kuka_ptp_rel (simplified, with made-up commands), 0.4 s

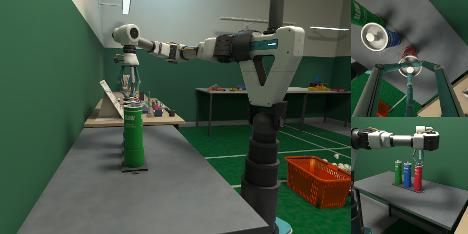R joints 106 95 -92 106 -88 100 -66, 380 -493 249, 0 0 -100, -23 -97 0, 10, tips 0 -9 198, 10 6 199, -11 8 199. Torso joints 314. Base. Camera 876 490 374, -61 -77 -20, -79 62 2

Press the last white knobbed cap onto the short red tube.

PTP_REL {A1 -0.20, A2 0.10, A3 -0.17, A4 0.30, A5 -0.11, A6 -0.36, A7 0.18}
GRIP(0.0)
SET_thumb({thumb_x 0.0, thumb_y -5.6, thumb_z 2.4})
SET_index({index_x 8.4, index_y 6.0, index_z 4.0})
SET_middle({middle_x -8.3, middle_y 5.7, middle_z 3.9})
